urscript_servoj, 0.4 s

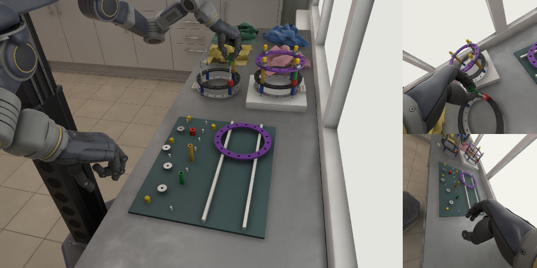R joints 88 65 -55 100 98 -102 -46, 368 -374 218, 0 0 -100, 57 82 0, 33, tips 14 23 125, 24 71 125, 6 71 126, -10 40 66, -21 39 59. L joints 68 57 -65 110 40 -87 34, 500 322 172, 6 -3 -100, -97 -22 -5, 4, tips 15 -36 124, 24 -56 126, 7 -55 125, -10 -43 56, -22 -42 51. Torso joints 664. Base. Camera 675 -721 641, -22 76 -62, 97 24 -4
servoj([1.5355, 1.1388, -0.9592, 1.7447, 1.7147, -1.7852, -0.7961]) # right
rq_move(168) # right
set_thumb([0.014, 0.023, 0.125]) # right
set_index([0.024, 0.071, 0.125]) # right
set_middle([0.006, 0.071, 0.126]) # right
set_ring([-0.010, 0.040, 0.066]) # right
set_little([-0.021, 0.039, 0.059]) # right
servoj([1.1925, 0.9977, -1.1370, 1.9226, 0.7049, -1.5253, 0.6015]) # left
rq_move(244) # left
set_thumb([0.015, -0.036, 0.124]) # left
set_index([0.024, -0.056, 0.126]) # left
set_middle([0.007, -0.055, 0.125]) # left
set_ring([-0.010, -0.043, 0.056]) # left
set_little([-0.022, -0.042, 0.051]) # left
set_torso([0.664])
set_base([0.000, 0.000, 0.0000])

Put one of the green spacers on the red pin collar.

rq_move(169) # right
set_ring([-0.010, 0.041, 0.065]) # right
servoj([1.1992, 0.9859, -1.1463, 1.9246, 0.6950, -1.5182, 0.5980]) # left
rq_move(255) # left
set_thumb([0.017, -0.048, 0.121]) # left
set_index([0.022, -0.049, 0.124]) # left
set_middle([0.006, -0.050, 0.123]) # left
set_ring([-0.010, -0.044, 0.055]) # left
set_little([-0.021, -0.042, 0.051]) # left
set_base([0.000, 0.000, -0.0001])
